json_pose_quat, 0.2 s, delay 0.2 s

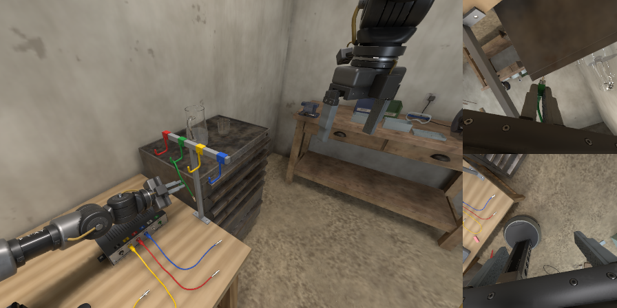R 391 -353 481, 0 0 -100, 0 -100 0, 110. L 706 11 163, 53 -82 -21, 71 30 64, 10. Base. Camera 136 -26 635, 81 -25 -53, -29 -96 0
{"right": {"position": [0.391, -0.353, 0.481], "rotation": [0.001, -1.000, 0.000, -0.001], "gripper": 0.110}, "left": {"position": [0.706, 0.011, 0.163], "rotation": [0.621, 0.586, 0.513, -0.088], "gripper": 0.010}, "base": [0.000, 0.000, 0.000]}

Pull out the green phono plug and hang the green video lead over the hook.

{"left": {"position": [0.706, 0.011, 0.162], "gripper": 0.030}}
